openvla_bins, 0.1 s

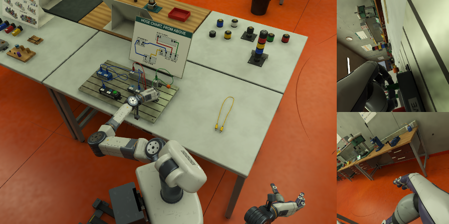R 490 326 1204, 33 -45 83, 93 30 -21, 96, tips 15 -12 123, 21 106 124, 4 106 125, -13 107 122, -28 104 102. L -95 -126 1803, 6 -44 90, -99 8 10, 1, tips 14 -36 105, 18 -58 108, 6 -45 63, -10 -43 56, -22 -42 51. Base. Camera 1400, -4 -62 -78

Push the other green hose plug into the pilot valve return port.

128 128 128 128 128 128 255 128 128 128 128 128 128 128 128 128 128 128 128 128 128 128 128 128 128 128 128 128 14 128 130 127 128 126 128 128 128 128 128 128 128 128 128 128 128 128 128
